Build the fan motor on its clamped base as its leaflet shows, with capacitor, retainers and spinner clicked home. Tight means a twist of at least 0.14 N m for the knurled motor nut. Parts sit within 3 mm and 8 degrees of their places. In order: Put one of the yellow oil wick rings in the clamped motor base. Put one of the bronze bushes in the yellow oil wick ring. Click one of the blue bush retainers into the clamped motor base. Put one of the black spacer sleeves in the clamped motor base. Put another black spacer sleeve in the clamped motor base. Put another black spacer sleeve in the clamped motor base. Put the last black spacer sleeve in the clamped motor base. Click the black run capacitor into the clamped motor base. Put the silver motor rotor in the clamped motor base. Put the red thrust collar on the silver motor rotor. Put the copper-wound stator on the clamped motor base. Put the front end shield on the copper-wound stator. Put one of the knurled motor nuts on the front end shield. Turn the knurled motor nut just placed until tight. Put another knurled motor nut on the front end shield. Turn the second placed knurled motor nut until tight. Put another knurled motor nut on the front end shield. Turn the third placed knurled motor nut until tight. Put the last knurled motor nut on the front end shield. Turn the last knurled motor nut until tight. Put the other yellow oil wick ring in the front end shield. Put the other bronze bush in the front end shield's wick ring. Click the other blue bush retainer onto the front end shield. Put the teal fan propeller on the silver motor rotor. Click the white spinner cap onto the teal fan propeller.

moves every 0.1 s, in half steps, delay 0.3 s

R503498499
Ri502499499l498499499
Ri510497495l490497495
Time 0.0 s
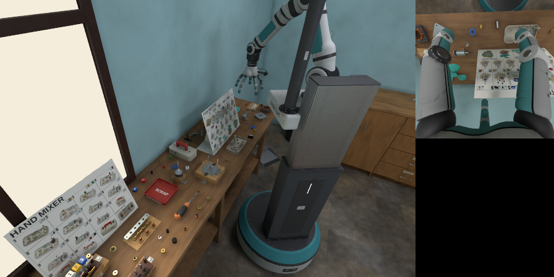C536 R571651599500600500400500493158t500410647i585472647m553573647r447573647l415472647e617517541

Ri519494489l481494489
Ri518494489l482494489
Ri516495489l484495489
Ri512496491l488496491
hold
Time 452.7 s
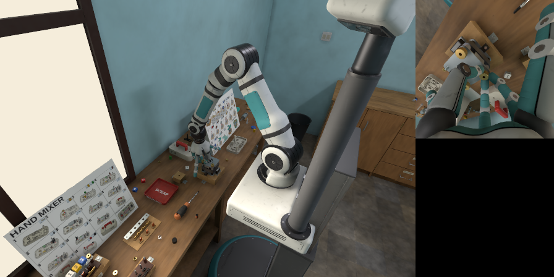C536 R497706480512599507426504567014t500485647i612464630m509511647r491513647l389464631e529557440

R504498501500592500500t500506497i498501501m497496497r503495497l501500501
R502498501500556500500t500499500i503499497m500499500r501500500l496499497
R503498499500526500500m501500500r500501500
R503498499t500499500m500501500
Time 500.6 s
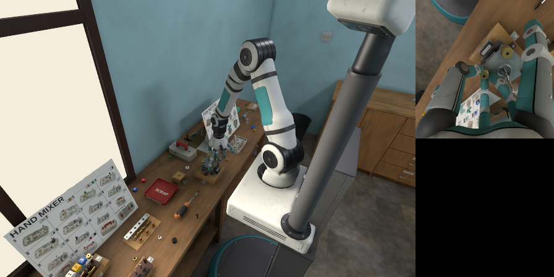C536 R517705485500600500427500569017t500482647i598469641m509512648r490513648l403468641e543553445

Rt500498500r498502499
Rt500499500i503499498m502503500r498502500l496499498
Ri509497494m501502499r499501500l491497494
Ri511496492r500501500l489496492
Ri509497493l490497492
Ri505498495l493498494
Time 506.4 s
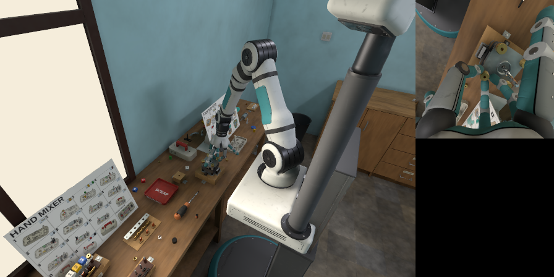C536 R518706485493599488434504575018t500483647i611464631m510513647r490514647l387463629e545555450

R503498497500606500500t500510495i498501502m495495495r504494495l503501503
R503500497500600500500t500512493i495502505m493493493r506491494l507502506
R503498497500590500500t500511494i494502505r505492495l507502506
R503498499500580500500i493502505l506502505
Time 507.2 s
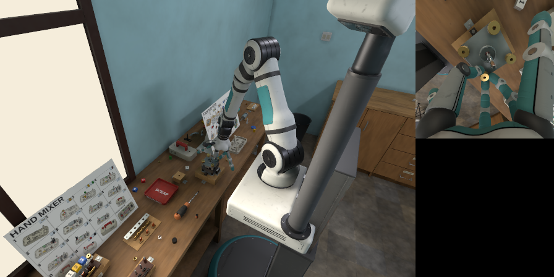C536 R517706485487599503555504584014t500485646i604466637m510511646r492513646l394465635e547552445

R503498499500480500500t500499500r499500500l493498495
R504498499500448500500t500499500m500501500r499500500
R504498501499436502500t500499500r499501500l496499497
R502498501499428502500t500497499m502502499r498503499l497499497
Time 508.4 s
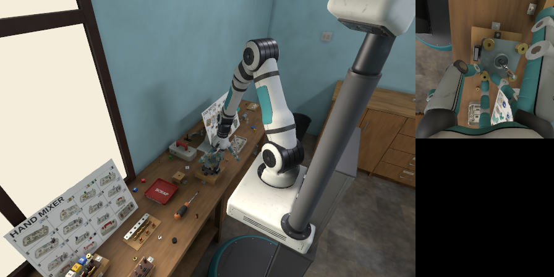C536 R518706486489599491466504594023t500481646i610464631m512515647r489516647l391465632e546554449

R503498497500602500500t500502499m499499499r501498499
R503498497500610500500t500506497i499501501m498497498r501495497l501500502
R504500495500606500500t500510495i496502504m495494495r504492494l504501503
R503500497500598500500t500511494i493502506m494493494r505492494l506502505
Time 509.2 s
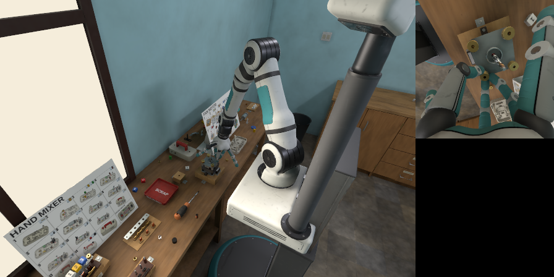C536 R518706485486599499529505595013t500485646i609465633m509511646r492512646l391464632e547552447

R501498498500542500500t500501500i502499498m500499500r500499500l497499497
R501498498500524500500t500499500m501500500r499500500
Ri503499497m500500499r499500499
Rt500499499i504499497m500501499r499500499
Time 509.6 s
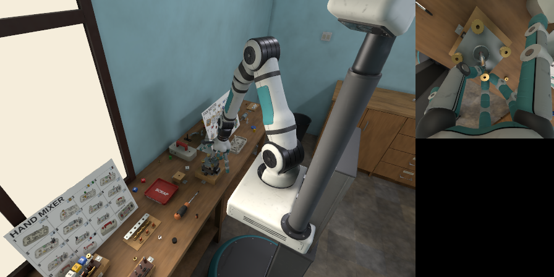C536 R518706485488599507574504567014t500485646i603467638m509512646r492513647l397467637e546551444

Rt500499499r499501499
Rt500496500m502504500r497504500
hold
Rl499500500
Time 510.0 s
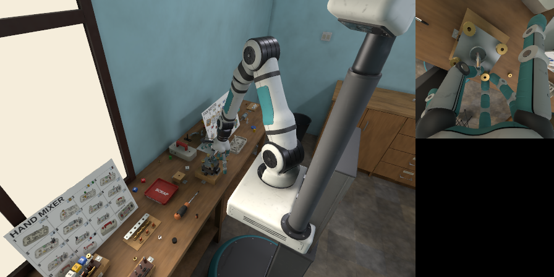C536 R518706485489599508581504558017t500484646i603466638m511513646r491514646l394465634e546551444

R502498501500486500500i503499497m500501500r499500500l497499498
R502498501500460500500i504499496l497499498
R504498501499442502500l496499497
R504498501499434502500i505498495r500499500
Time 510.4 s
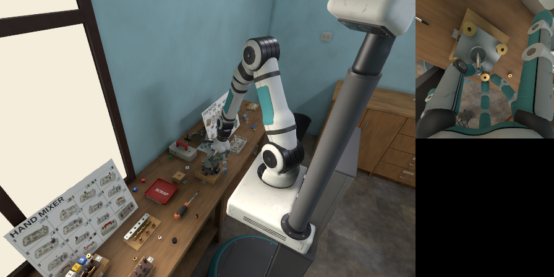C536 R517706485489599508581504558025t500480646i607465635m513516646r489518646l393465633e546551444

R502500501500424500500i506498495l498499498
R500500500500414500500
R500498500500404500500
R501498503500394500500i504499496
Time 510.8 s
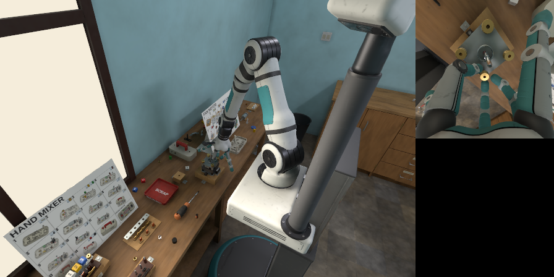C536 R518706485486599503552505585025t500480646i607465635m512517646r488517646l388464630e547552445

R501500503500386500500t500502500i502499498m499498500r501498500
R499500502500384500500t500504500m498497500r502496500
R500498500500426500500m498497500r503496500
R503498499500512500500t500504500m497497500r503496500
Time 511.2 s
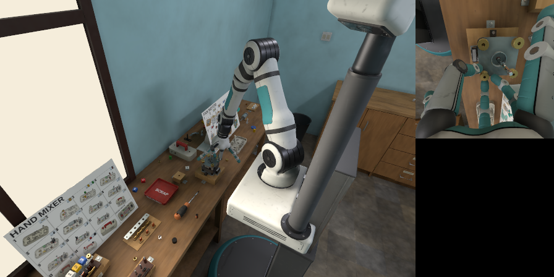C536 R518706485488599493481504598025t500480646i611464631m512517646r488517646l388463629e547553448

R503498497500578500500t500504500m497497500r503496500
R503498497502606501500t500499500m497497500r503496500
R503498497500610500500t500502499m499499499r501498499
R501500496500604500500t500507496i499501501m497496497r503494496l503501503
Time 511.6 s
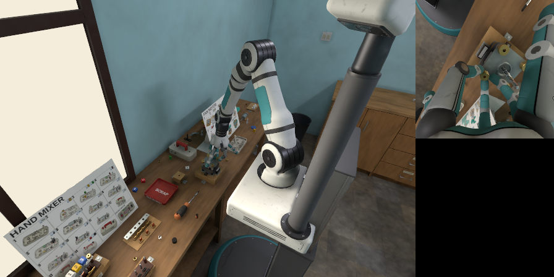C536 R518706486492599488441505580017t500483646i612463630m510514646r491513647l388463629e546555449

R501500496500596500500t500511495i495502504m496494496r503490494l506502505
R501498496500584500500t500511494i492503506m496494496r503489494l506502505
R501498496500574500500i493502506m496494496l506502505
R501498496500568500500t500509495i498501502r504490494l505502504
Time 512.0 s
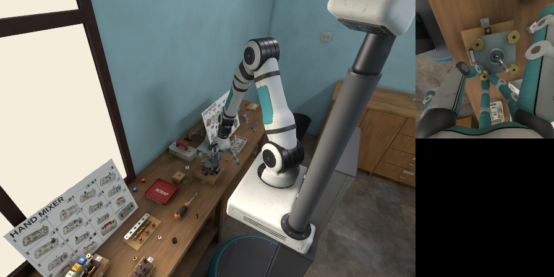C536 R518706486486599498517504598015t500484646i612464630m509512646r493513647l388463630e547553447

R501498496501554503500t500504498i502499498m498498499r501495498l501500501
R501498498501536503500t500499500i504499497m500501500r499500500l497499497
R501498498500500500500r499500500l496499497
R502498501500460500500t500499500m500501500r499500500
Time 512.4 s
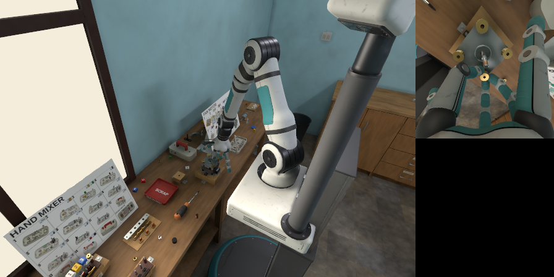C536 R518706485488599506570504571013t500485646i602467639m508511646r493513647l395466636e546551445

R502498501500440500500t500499500m501500500r499500500
R502498501500432500500t500498500m502501500r499501500
R502500501500422500500t500497500m502502500r498503500
R502500501500412500500m502502499
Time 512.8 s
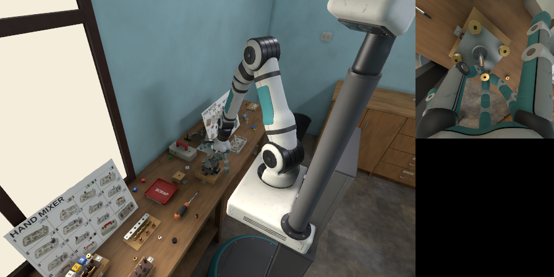C536 R518706485487599507570504571017t500484646i606466636m509513646r492515647l392465633e547551444

R501498503500402500500i502499498m501502500r498502500l499499499
R501498503500392500500i506498494r499498499l495499496
R499498502500386500500t500504500i507497494m498497501r502494499
R499500502500386500500l497499497
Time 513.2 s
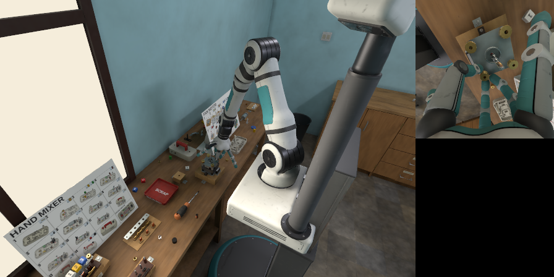C536 R518706485486599498518504598022t500481646i606466636m511515646r490517647l392465633e547552447

R500500500500442500500t500505500m497496500r503495500
R501498498500528500500t500505500m497495500r502498500
R503498497500586500500t500499500m497496500r500500499
R503498497500608500500t500502499m499499499r502498499
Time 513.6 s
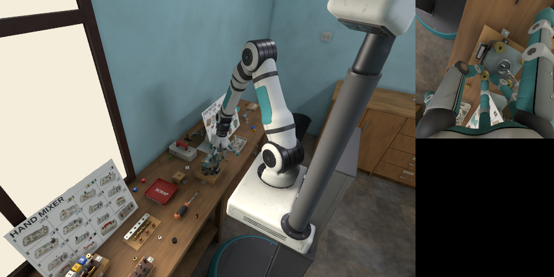C536 R518706486492599488437504578018t500483647i609464633m510514647r490513647l387464629e545555450

R503498497500610500500t500506497i501500499m496497497r503494497l498500498
R503500497500602500500t500511495i498501502m493494495r505491496l501500501
R503498497500592500500t500512493i495502505m492492493r506489494l504501503
R501498496500582500500i493502506l505502504
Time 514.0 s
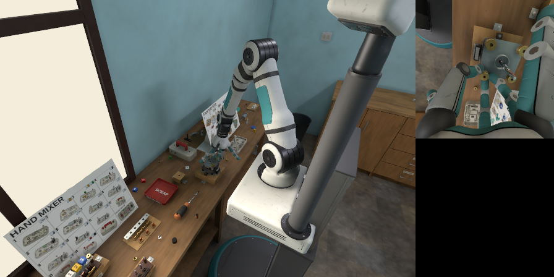C536 R517706486488599493481504598016t500483647i611464631m510511648r491513647l390464632e547553448

R501498496500574500500t500511494i493502505m492492494l506502505
R501498496500568500500t500509495i496501503m494494495r505492495
R501498498500550500500t500503498i501500499m498498498r502497498l500499500
R501498498500528500500t500499500i505499496m500500501r500501500l497499497
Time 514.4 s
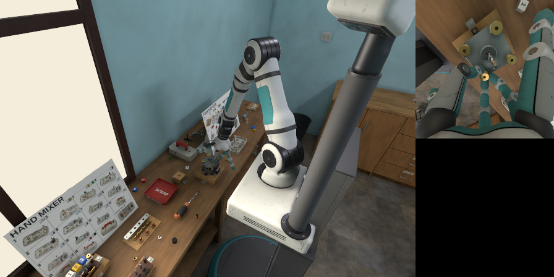C536 R518706485487599503551504586013t500485646i606465635m509511647r491512647l395466636e547552446

R503498499502490501500m500501500
R503498499500454500500t500499500i503499498r499500500
R502498501500440500500t500499500m500501499r499500500l498499498
R501498503499432502500t500497500m501501500r498502500l498499498
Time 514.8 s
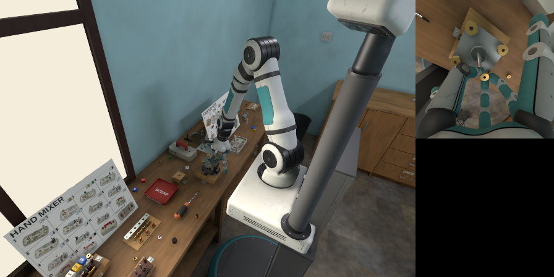C536 R518706485489599508579504561015t500484647i604466637m510512647r491513647l396466637e546551444

R502500501499420502500t500496500i501500499m503503500r497505499
R501500503500410500500t500497500i503499497m502503500l489497491
R501498503500398500500i504499496r499502500l489497491
R499498502500390500500t500501500i506498494m498499500r501499500l489497490
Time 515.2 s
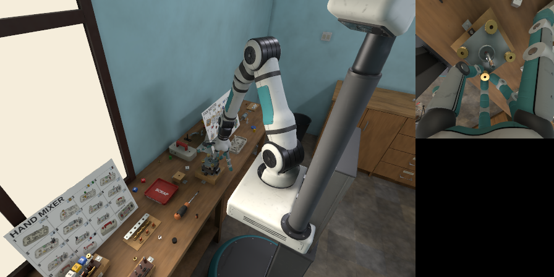C536 R518706485486599503547504588019t500483647i607465634m510513647r489514648l399467639e547552445

R500500500500386500500t500505500m496496500r503496500
R500500500500390500500t500505500i505498495r503495500
R500498500500458500500t500505500m497495500r503495500
R503498499500544500500m499498500r504495500
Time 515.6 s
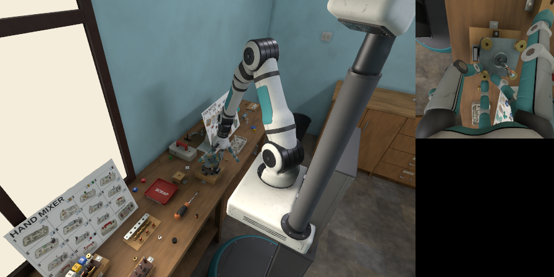C536 R518706486488599492473504596025t500480647i608465634m512516647r488517647l392465634e547554448

R505498498500594500500t500500499m500499499r504495499
R503498497500610500500t500505497m496496497r502496497l496499496
R501498496500608500500t500509495i501500499m493492495r503493495l498499499
R501500496500600500500t500513494i498501502m492490494r504491494l502500502
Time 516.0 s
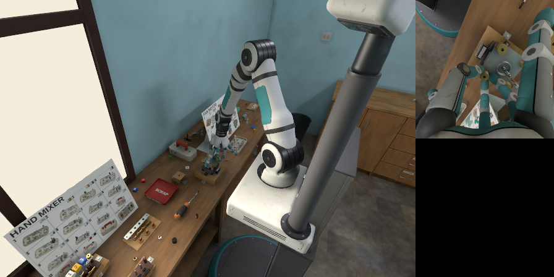C536 R517706486491599489446504584016t500484648i608465633m509512648r491513648l392465633e546554449

R503498497500590500500t500512494i495502504m494491494r504490494l505501504
R501498496500580500500i495501504l506502505
R501498496500572500500i495501503l506502505
R501498496500564500500t500508496i498501502m496494496r503493496l503501502
